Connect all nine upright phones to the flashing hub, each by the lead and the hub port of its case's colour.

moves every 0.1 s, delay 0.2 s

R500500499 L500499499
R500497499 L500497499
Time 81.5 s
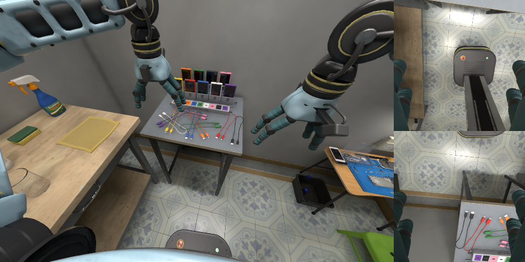C548 R556565304500600500401500512111t519434631i519566631m481566631r481434631e609508249 L473560334500600500599500488112t519566631i519434631m481434631r481566631e410517293

R500490499e499491501 L500490499e501491501
R500480499e499482501 L500481499e501482500
R499473498e499475501 L499473498e501475500
R499471498e499473501 L499472498e501474501
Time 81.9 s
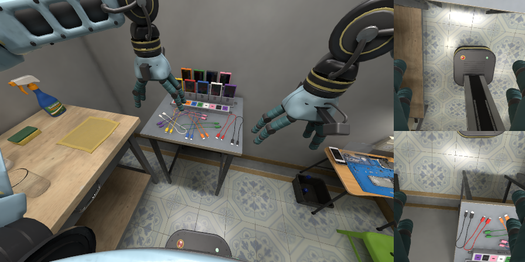C548 R556564304500600500401500513111t519434631i519566631m481566631r481434631e609508248 L473559334500600500599500488112t519566631i519434631m481434631r481566631e410517293

R499475498e500474501 L499475498e500475501
R500483499e500480502 L500483499e500481501
hold
hold
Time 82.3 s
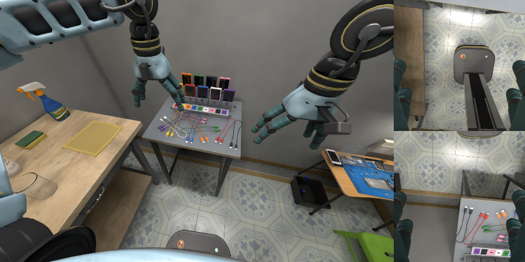C548 R556564304500600500401500513111t519434631i519566631m481566631r481434631e609508249 L473559334500600500599500488112t519566631i519434631m481434631r481566631e410517293

hold
hold
hold
L500500498500500499500
L503502496498501497500
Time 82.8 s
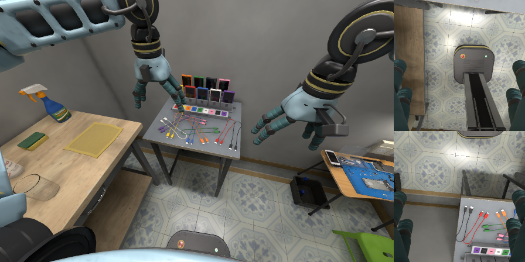C548 R556565304500600500401500513111t519434631i519566631m481566631r481434631e609508249 L473560334500600500599500488112t519566631i519434631m481434631r481566631e410517293

L509505493495502492500
L516508489491504485500
L524510485487505478500e490516504
L530509480483505471500e486521503
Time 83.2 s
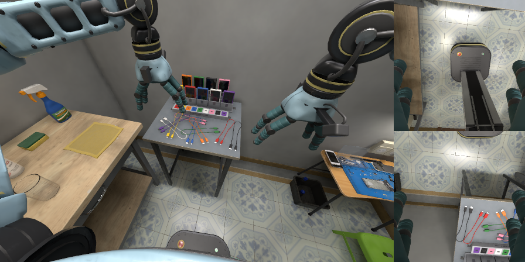C548 R556565304500600500401500513111t519434631i519566631m481566631r481434631e609508249 L476561333508600495599492486112t519566631i519434631m481434631r481566631e409519293

L536504478480503463500e484525503
L539495479478500456500e480532501
L539483484476495450500e477538499
L534471495475489445500e475540495
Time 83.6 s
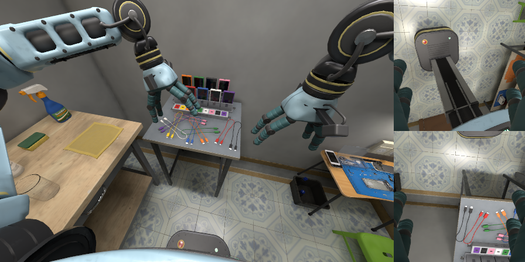C548 R556565304500600500401500513111t519434631i519566631m481566631r481434631e609508249 L488563325543586474587453487112t519566631i519434631m481434631r481566631e404527294

L524460511474480442500e473541490
L509454532472471442500e471542484
L488457556470460444500e470545479
L463469579467451449500e469544472
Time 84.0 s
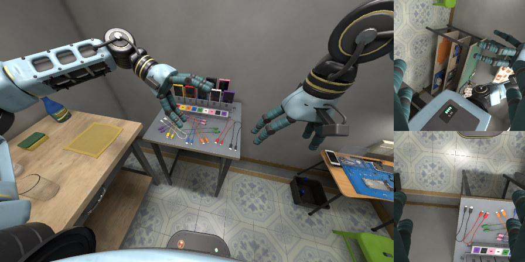C548 R556565304500600500401500513111t519434631i519566631m481566631r481434631e609508249 L499550327589534468541411520112t519566631i519434631m481434631r481566631e395539291

L435492596463442458500e469538464
L409524602458437468500e471531459
L388561595452435479500e472524453
L374596575445437489500e475515451
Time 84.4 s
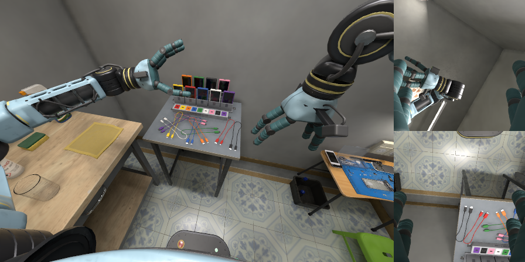C548 R556565304500600500401500513111t519434631i519566631m481566631r481434631e609508249 L483543357595481525470424558112t519566631i519434631m481434631r481566631e385553281

L373622546439442497500e479507454
L394625520436453503500e488505467
Re499500501 L436606503440470504500e497511489
L475578495447485501500e505519507
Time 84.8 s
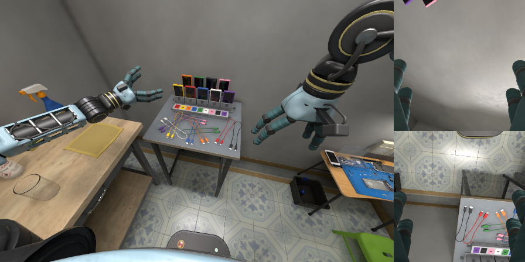C548 R556565304500600500401500513111t519434631i519566631m481566631r481434631e609508249 L442579379555512583423468556112t519566631i519434631m481434631r481566631e379556266

L502556488453496496500e509528513
L516543477457503491500e511533513
L520533465460509486500e511537507
L519522455463513482500e511538501
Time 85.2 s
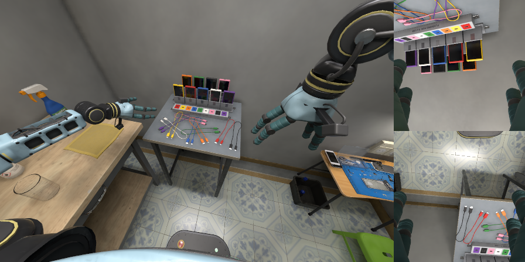C548 R556565304500600500401500513111t519434631i519566631m481566631r481434631e609508249 L437603376547556568417503556112t519566631i519434631m481434631r481566631e380564269

L515512449467516479500e511538496
L510503446472517476500e510537491
L503495446477518474500e510535487
L495489448482517473500e509532484
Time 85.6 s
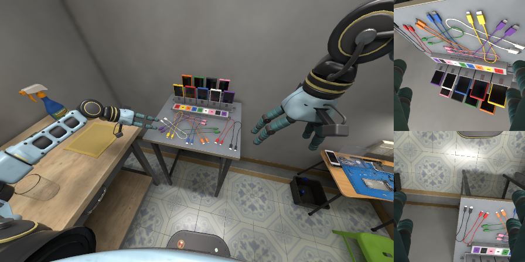C548 R556565304500600500401500513111t519434631i519566631m481566631r481434631e609508249 L443609360569564534432543559112t519566631i519434631m481434631r481566631e383576268

L488484451487516474500e508528483
L483483454491514476500e507524482
L481483459495512478500e506519483
L480484464497510481500e506515485
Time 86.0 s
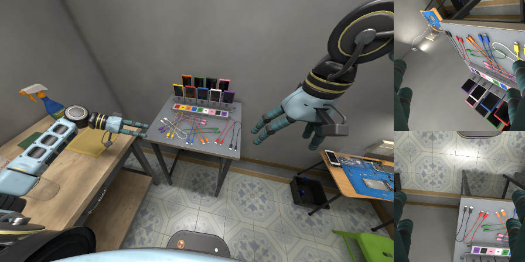C548 R556565304500600500401500513111t519434631i519566631m481566631r481434631e609508249 L440604343590543510460570559112t519566631i519434631m481434631r481566631e385585261

L482487470499508484500e505512488
L485490476500506488500
L490493483500504492500
L494495491500503495500
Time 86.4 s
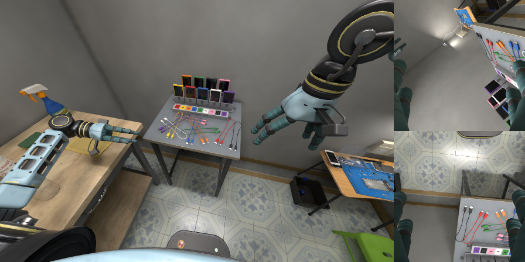C548 R556565304500600500401500513111t519434631i519566631m481566631r481434631e609508249 L434600332597525500480577560112t519566631i519434631m481434631r481566631e387590256

hold
hold
L501499499
hold
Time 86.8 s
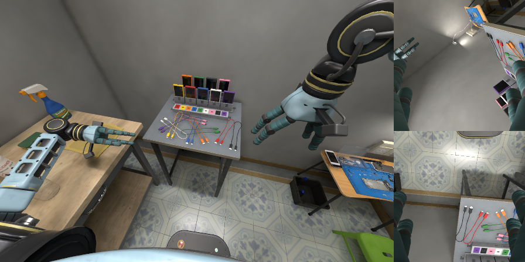C548 R556565304500600500401500513111t519434631i519566631m481566631r481434631e609508249 L432599330598520498485578560112t519566631i519434631m481434631r481566631e387590255

hold
hold
hold
L502499498
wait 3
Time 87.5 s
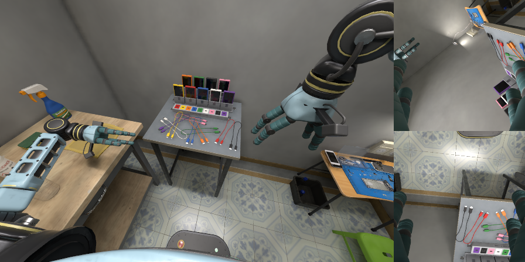C548 R556565304500600500401500513111t519434631i519566631m481566631r481434631e609508249 L432598330598521498485578560112t519566631i519434631m481434631r481566631e387590255

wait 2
R500500499500499503500
R498501499500497507500e504503497
R496501500499494512500
R494501501500492517500e509508492
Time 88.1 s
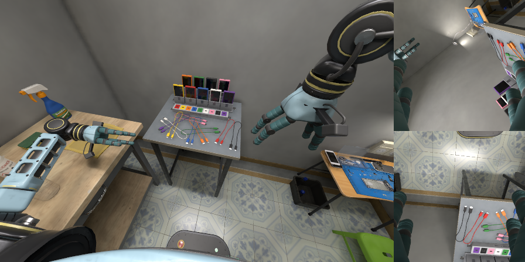C548 R556565304498600500401498512111t519434631i519566631m481566631r481434631e610509249 L433598330598521498485578560112t519566631i519434631m481434631r481566631e387590255

R491500503502490524500e513511488
R489497505505489530500e515514484
R488493510509488535500e519519482
R489487515514489539500e520524481
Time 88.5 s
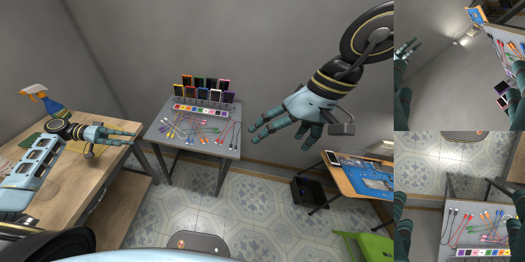C548 R552565305477597499403477503111t519434631i519566631m481566631r481434631e614512245 L433598330598520498485578560112t519566631i519434631m481434631r481566631e387590255

R493481523521492543500e522529479
R500474531528496545500e522534477
R510470540535503544500e522539477
R524469547539511542500e520544477
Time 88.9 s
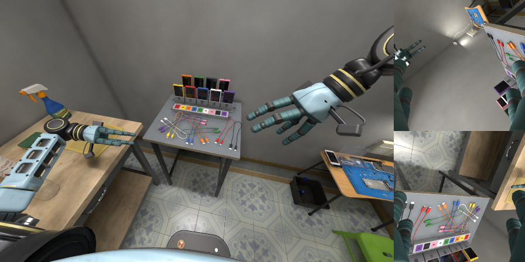C548 R548560311436577509423438484111t519434631i519566631m481566631r481434631e621521238 L433598330598521498485578560112t519566631i519434631m481434631r481566631e387590255

R541473554542521538500e518549479
R559485557540531532500e516556478
R574504558535540524500e512560481
R582529554525546515500e507564485
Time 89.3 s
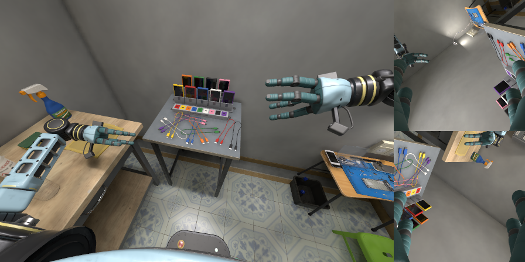C548 R555549328414527543454421458111t519434631i519566631m481566631r481434631e627536231 L433598330598521498485578560112t519566631i519434631m481434631r481566631e387590255

R583555548514549507500e502565490
R578575540501548498500e498560493
R572585530490544491500e495553496
R567583519480537484500e494541499
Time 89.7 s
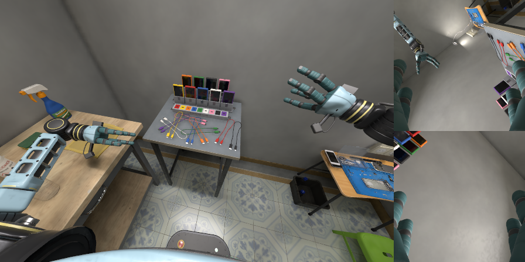C548 R583558348445496583447425461111t519434631i519566631m481566631r481434631e628557227 L433598330598521498485578560112t519566631i519434631m481434631r481566631e387590255

R565572508473529481500e494531500
R561559496467519479500e495522501
R553544484465507481500e496515501
R541531474465495485500e497512502
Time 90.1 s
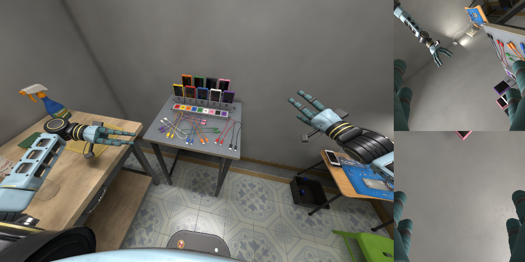C548 R607585355485521597426433503111t519434631i519566631m481566631r481434631e627568226 L433598330598521498485578560112t519566631i519434631m481434631r481566631e387590255

R522527464466483492500e497511502
R497530455470471502500e496514502
R472532449476462512500
R455528445484456520500
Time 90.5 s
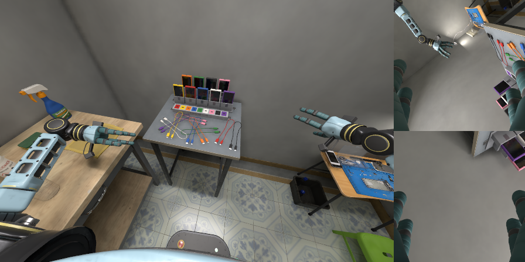C548 R620598346486559580415451521111t519434631i519566631m481566631r481434631e625573226 L433598330598521498485578560112t519566631i519434631m481434631r481566631e387590255

R449517446493455524500e493519500
R451504449502458526500e493517499
R459492454508462527500e493515499
R468484459513468526500e493514500
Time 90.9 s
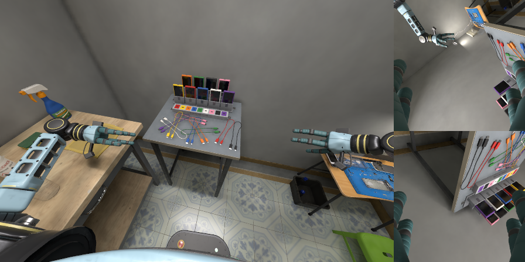C548 R605608328441563550424435491111t519434631i519566631m481566631r481434631e623579225 L433598330598521498485578560112t519566631i519434631m481434631r481566631e387590255

R477481465515474524500e494513500
R485481471515480520500e495510500
R491484478513485516500e496508501
R495488485509490511500
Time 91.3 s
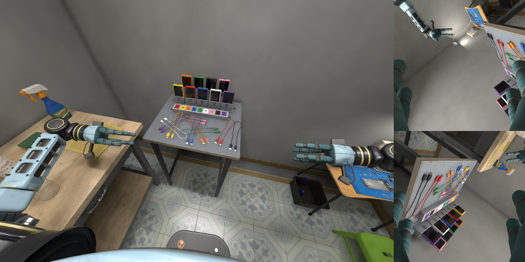C548 R594603315411535530454422458111t519434631i519566631m481566631r481434631e621584225 L433598330598521498485578560112t519566631i519434631m481434631r481566631e387591255

R497493491505494506500
R499496495
R500498498501499501500
hold
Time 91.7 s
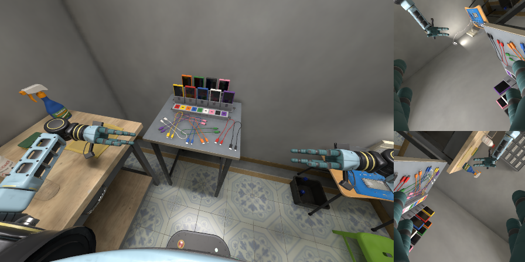C548 R591599310405521523469422446111t519434631i519566631m481566631r481434631e620585225 L433598330598521498485578560112t519566631i519434631m481434631r481566631e387590255

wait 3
R500499498
hold
hold
R499499498
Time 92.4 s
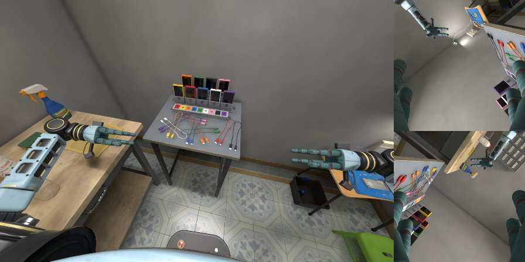C548 R592598310405521522470422445111t519434631i519566631m481566631r481434631e620585225 L433598330598521498485578560112t519566631i519434631m481434631r481566631e387590255

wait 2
R500500499
R500501499t500506500i500494500m500494500r500506500 L500501498t500494500i500506500m500506500r500494500
R500509499t500512500i500488500m500488500r500512500 L499509498t500488500i500512500m500512500r500488500
R500520499t500512500 L499520498t500488500i500512500m500512500r500488500
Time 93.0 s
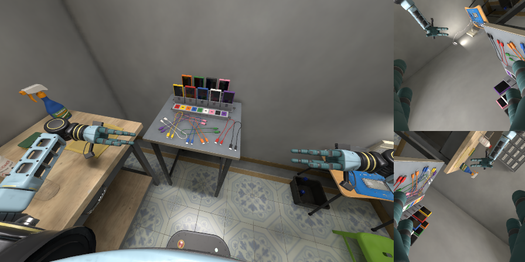C548 R592598310405521522470422445111t519435631i519565631m481565631r481435631e620585225 L433598330598521498485578560112t519565631i519435631m481435631r481565631e387591255

R500533499t500511500i500489500m500489500r500511500 L499532499t500489500i500511500m500511500r500489500
R500541499t500511500i500489500m500489500r500511500e493512505 L499540499t500489500i500511500m500511500r500489500
R500539499t500511500i500489500m500489500r500511500 L499539499t500489500i500511500m500511500r500489500
R500531499t500511500i500489500m500489500r500511500 L500532499t500489500i500511500m500511500r500489500
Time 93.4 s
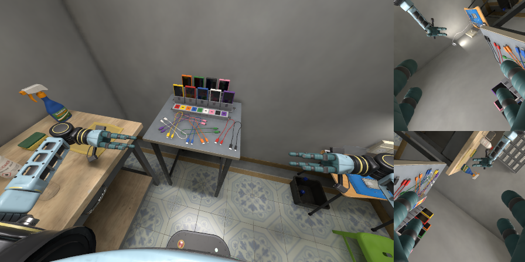C548 R592608310405520522471422445085t519450631i519551631m481551631r481449631e618589226 L432607330598520497485578560085t519550631i519449631m481449631r481551631e389593255

R499519498t500511500i500489500m500489500r500511500 L500519499501499501500t500489500i500511500m500511500r500489500
Rt500511500i500489500m500489500r500511500 Lt500489500i500511500m500511500r500489500
Rt500511500i500489500m500489500r500511500 Lt500489500i500511500m500511500r500489500
R500500499t500505500i500490500m500490500r500510500 Lt500495500i500510500m500510500r500490500
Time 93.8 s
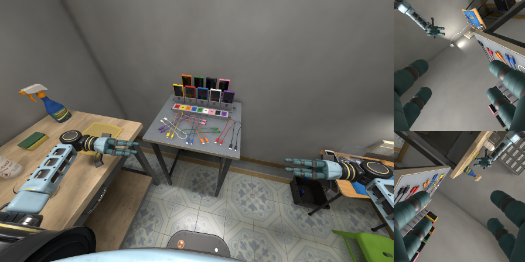C548 R591616309405520522470422445059t519464631i519539632m481539632r481461632e616591227 L432616330598520498485578561059t519536631i519461632m481461632r481539631e391596255

Rt500504500i500495500m500495500r500505500 Lt500496500i500505500m500505500r500495500
Rt500505499i500494499m500494499r500506499 Lt500496499i500506499m500506499r500494499
Rt500514496i500481495m500481495r500519495 Lt500485497i500519495m500519495r500481495
Rt500500499i500499500m500499500r500501500 Lt500499500i500501500m500501500r500499500
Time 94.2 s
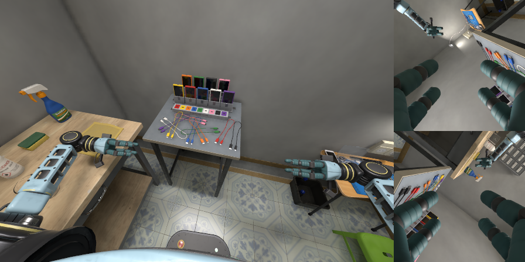C548 R592616309405521522470422445043t519471631i519530631m481530631r481470631e616591227 L432616330598521498484578561043t519529631i519470631m481470631r481530631e391596255

Rt500496500 L499500499
Rt500493502
Lt500504500
Li500498500m500498500
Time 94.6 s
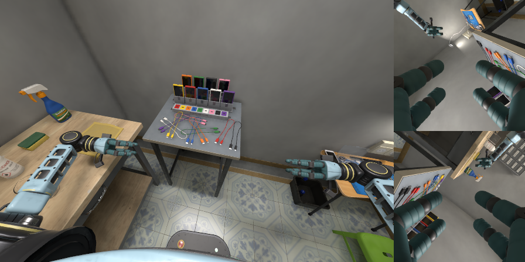C548 R592616309405521522470422445039t519472630i519527631m481527631r481473631e616591227 L432616330598521499484578561038t519527631i519473631m481473631r481527631e391596256

L500499499
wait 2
B502501499
B509505498
B519511495
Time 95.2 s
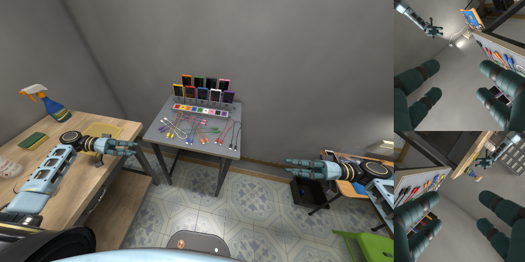C548 R592616310405521522470422445041t519471631i519529631m481529631r481471631e616591227 L432616330598521499484578561042t519529631i519471631m481471631r481529631e391596256

B529517492
B537522490
B545526488
B551529487
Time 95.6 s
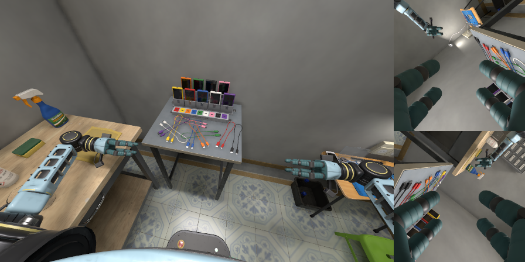C548 R591616310405521522470422445041t519471631i519529631m481529631r481471631e616591228 L432615330598521499484578561042t519529631i519471631m481471631r481529631e391596257

B555531485
B558533485
B559533484
B558533484
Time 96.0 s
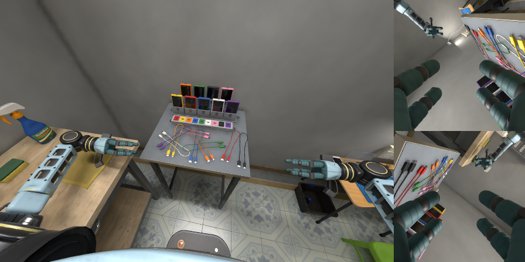C548 R592616310405521522470422445041t519471631i519529631m481529631r481471631e616591227 L432616330598521499484578561042t519529631i519471631m481471631r481529631e391596256

B556532485
B552530487
B546526488
B538521490
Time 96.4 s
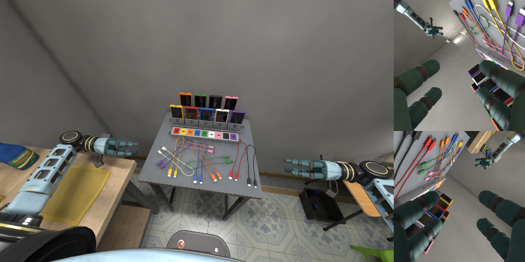C548 R592616309405521522470422445041t519471631i519529631m481529631r481471631e617591226 L432616329598521498484578561042t519529631i519471631m481471631r481529631e391596255

B529517492
B520512494
L501498497500500500500 B510506497
hold
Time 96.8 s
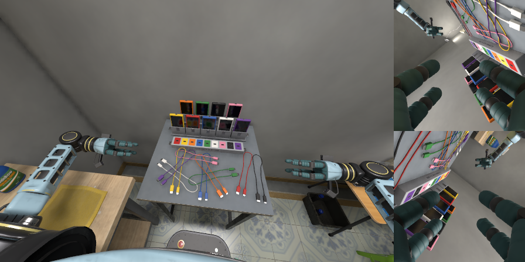C548 R592616309405521522470422445041t519471631i519529631m481529631r481471631e617591225 L432616329598521498484578561042t519529631i519471631m481471631r481529631e391595254

hold
hold
hold
hold
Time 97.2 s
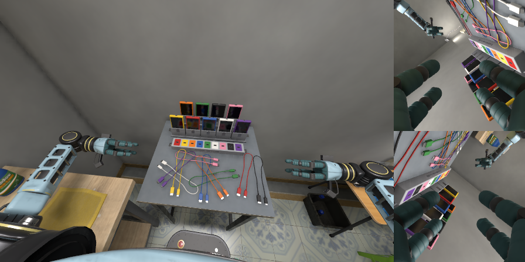C548 R591616309405521522470422445041t519471631i519529631m481529631r481471631e616591227 L432615330598521498484578561042t519529631i519471631m481471631r481529631e391596256

hold
hold
hold
hold
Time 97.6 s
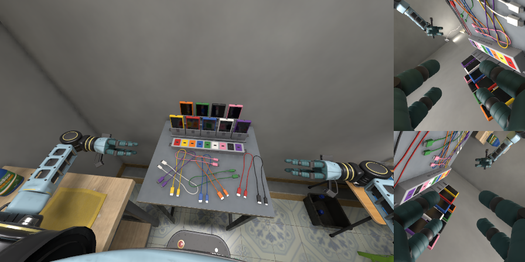C548 R592616309405521522470422445041t519471631i519529631m481529631r481471631e616591227 L432616330598521498484578561042t519529631i519471631m481471631r481529631e391596256

hold
hold
B505499500
B516498501
B530496503
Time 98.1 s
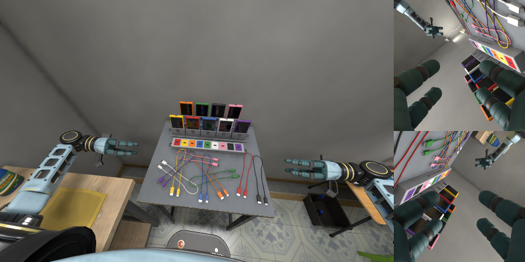C548 R592616310405521522470422445041t519471631i519529631m481529631r481471631e617591228 L432616330598521498484578561042t519529631i519471631m481471631r481529631e391596256

B540495504
B543494504
B537495503
B524497502
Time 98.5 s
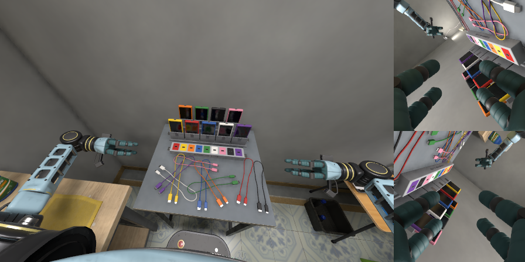C548 R592616310405521522470422445041t519471631i519529631m481529631r481471631e617591230 L432616330598521498484578561042t519529631i519471631m481471631r481529631e392596259

B509499500
hold
hold
hold
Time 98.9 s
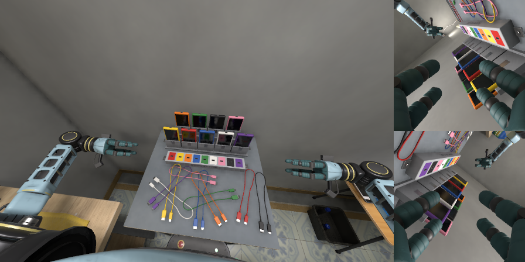C548 R591616308405521522470422445041t519471631i519529631m481529631r481471631e616591224 L432616329598521498484578561042t519529631i519471631m481471631r481529631e390595253

hold
hold
hold
hold
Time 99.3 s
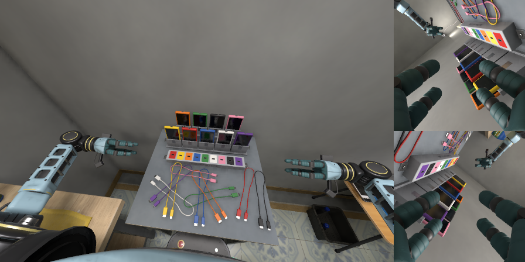C548 R592616310405521522470422445041t519471631i519529631m481529631r481471631e616591227 L432616330598521498484578561042t519529631i519471631m481471631r481529631e391596256

hold
hold
hold
R498499489494497500500t500508500i500491500m500491500r500509500
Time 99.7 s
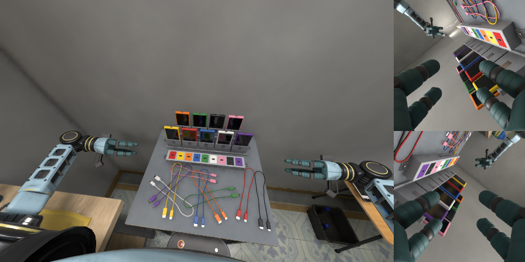C548 R592616310405521522470422445041t519471631i519529631m481529631r481471631e616591227 L432616330598521498484578561042t519529631i519471631m481471631r481529631e391596256

R495499477487493499500t500505499i500492498m500492498r500508498
R489501467477488497500t500519494i500471489m500471489r500529489
R485504463468484495500t500505500i500495500m500495500r500506500
R480508464463482492500i500499502m500499502
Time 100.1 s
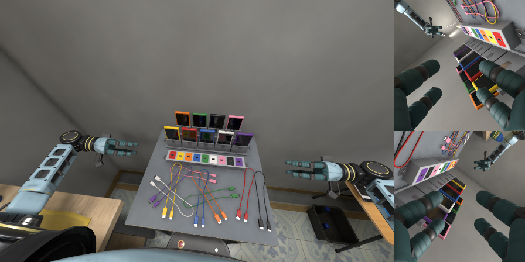C548 R591616305404523516472418451029t519477631i519522631m481522631r481478631e618588225 L432616330598521498484578561042t519529631i519471631m481471631r481529631e391596256

R478510467461482489500t500505500i500493499m500493499r500507499
R475513471461483486500t500499501i500504502m500504502r500495502
R474514473462483484500i500504501m500504501
R473516476463484481500e497504525
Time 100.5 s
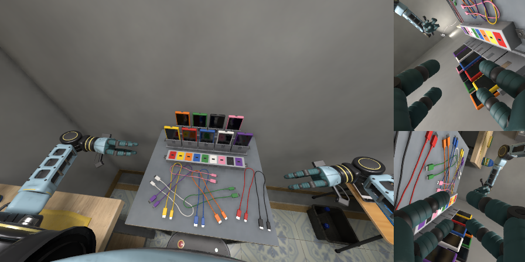C548 R584619293406532486470406482010t519485630i519512629m481512629r481488629e620585228 L432616330598521498484578561042t519529631i519471631m481471631r481529631e391596256

R472516479464484479500e496502529
R472517481466484476500e496499533
R473518483468485474500e494499537
R475519485470485471500e491500540
